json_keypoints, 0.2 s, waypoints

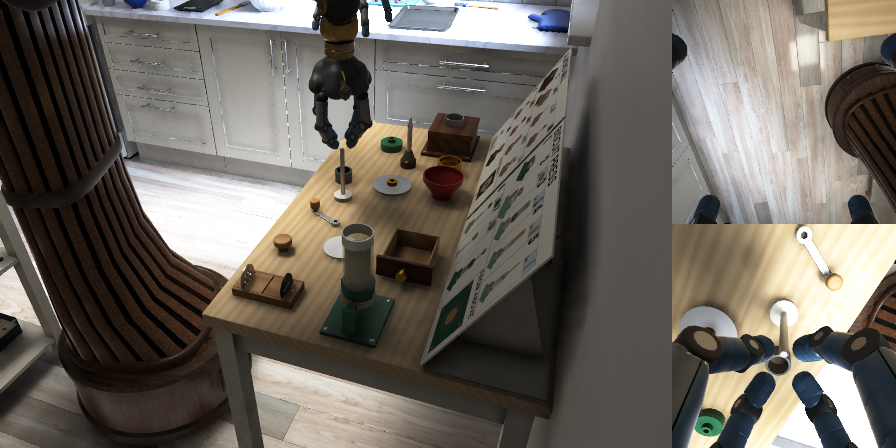R 655 -195 1038, 0 -1 -100, -80 60 -1, 29, tips 0 -25 179, 24 0 179, 0 24 179, -25 0 179. L 662 346 1142, 0 0 -100, 35 -94 0, 195, tips 0 110 179, 110 0 179, 0 -110 179, -110 0 179. Base. Camera 719 -1293 1576, -6 82 -57, 100 6 -3
{"right": {"points": [654.2, -194.2, 1158.1, 674.3, -209.9, 1038.2, 634.9, -180.1, 1037.9], "thumb": [0.0, -24.8, 178.7], "index": [24.2, -0.2, 178.7], "middle": [0.3, 24.2, 178.8], "ring": [-24.6, -0.3, 178.7]}, "left": {"points": [662.7, 345.4, 1261.6, 699.5, 244.5, 1141.3, 625.1, 446.6, 1141.8], "thumb": [0.0, 109.7, 178.8], "index": [109.9, 0.0, 178.8], "middle": [0.0, -109.8, 178.8], "ring": [-109.8, 0.0, 178.8]}, "base": [0.0, 0.0, 0.000]}

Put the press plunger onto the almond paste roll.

{"right": {"points": [654.0, -194.5, 1143.2, 674.3, -210.3, 1023.3, 634.5, -180.1, 1023.0], "thumb": [0.0, -25.1, 179.3], "index": [24.6, -0.2, 178.8], "middle": [0.3, 24.6, 178.9], "ring": [-25.0, -0.3, 178.8]}, "left": {"points": [662.4, 345.8, 1261.7, 699.3, 244.8, 1141.5, 624.8, 446.9, 1141.8]}, "base": [0.0, 0.1, 0.000]}
